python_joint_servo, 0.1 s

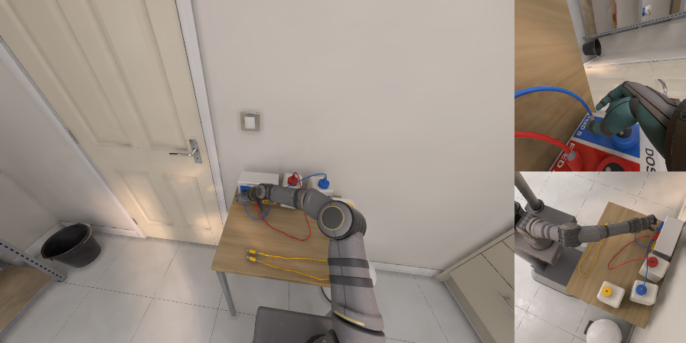R joints 6 61 47 78 -19 15 -80, 592 307 51, 55 3 -84, -7 100 0, 15, tips 12 20 104, 13 58 105, 5 37 62. Torso joints 515. Base. Camera 26 170 699, 78 10 -62, 13 -99 0
arm.servo_j([0.107, 1.058, 0.820, 1.360, -0.336, 0.270, -1.400])
arm.gripper.move(0.015)
arm.move_thumb(0.012, 0.020, 0.104)
arm.move_index(0.013, 0.058, 0.105)
arm.move_middle(0.005, 0.037, 0.062)
torso.move(0.515)
base.move(0.000, 0.000, 0.000)

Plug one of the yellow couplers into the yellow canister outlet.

arm.servo_j([0.124, 0.983, 0.828, 1.426, -0.322, 0.269, -1.369])
arm.move_thumb(0.012, 0.020, 0.105)
